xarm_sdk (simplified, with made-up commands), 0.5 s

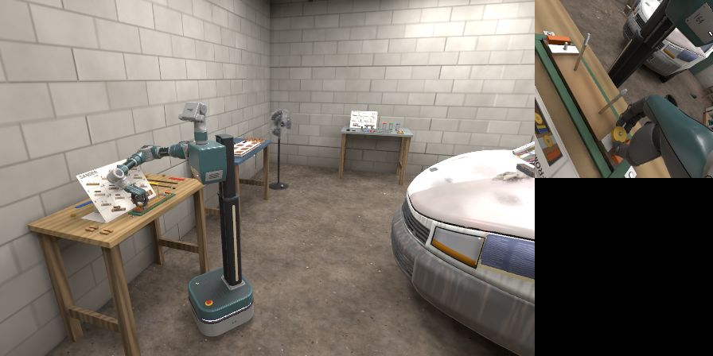R 404 -168 46, -1 0 -100, -93 37 1, 19, tips 14 29 124, 24 64 126, 6 63 125, -10 40 63, -21 39 57. Base. Camera 595 1578 768, -50 -80 -33, -85 53 0
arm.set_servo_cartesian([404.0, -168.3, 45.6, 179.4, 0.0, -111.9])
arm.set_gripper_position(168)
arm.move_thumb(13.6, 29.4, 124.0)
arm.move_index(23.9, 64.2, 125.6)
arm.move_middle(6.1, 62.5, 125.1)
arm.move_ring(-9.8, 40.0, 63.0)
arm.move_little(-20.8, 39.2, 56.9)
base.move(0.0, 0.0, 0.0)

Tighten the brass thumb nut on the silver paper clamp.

arm.set_servo_cartesian([403.8, -171.1, 45.0, 179.8, -0.8, -174.6])
arm.set_gripper_position(31)
arm.move_thumb(17.5, 49.5, 117.0)
arm.move_index(22.1, 53.1, 122.6)
arm.move_middle(6.2, 53.4, 121.0)
arm.move_ring(-9.7, 40.1, 58.1)
arm.move_little(-20.8, 40.0, 53.1)
